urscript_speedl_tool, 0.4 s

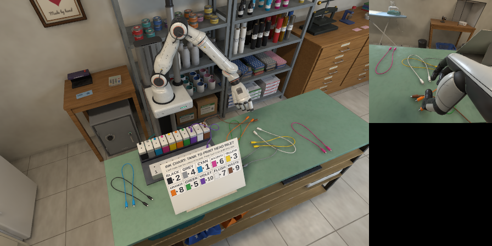R 383 967 1031, 46 89 2, 3 0 -100, 17, tips 24 39 155, 24 94 157, 9 62 105, -14 57 93, -30 56 85. Base. Camera 1960, -5 73 69, 100 7 0

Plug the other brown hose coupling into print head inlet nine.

speedl(in_tool([-0.051, -0.001, 0.162, 0.08, -0.08, -0.12]), a=5)
rq_move(222)
set_thumb([0.000, 0.000, 0.000])
set_index([0.000, 0.000, 0.000])
set_middle([0.000, 0.000, 0.000])
set_ring([0.000, 0.000, 0.000])
set_little([0.000, 0.000, 0.000])
set_base([0.000, 0.000, 0.000])
